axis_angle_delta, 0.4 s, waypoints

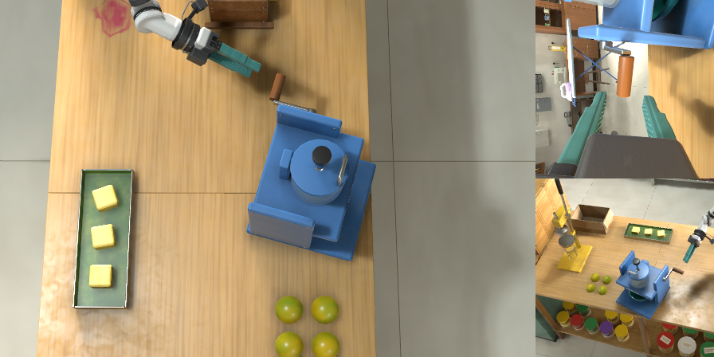R 8 538 230, -39 81 -44, 21 -39 -90, 40. Camera 487 1088 1954, -19 -20 -96, -71 71 -1

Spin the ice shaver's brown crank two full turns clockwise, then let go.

position: -1.5 2.8 -1.3; rotation: 0.52 0.56 0.65 13.7; gripper: 3.7
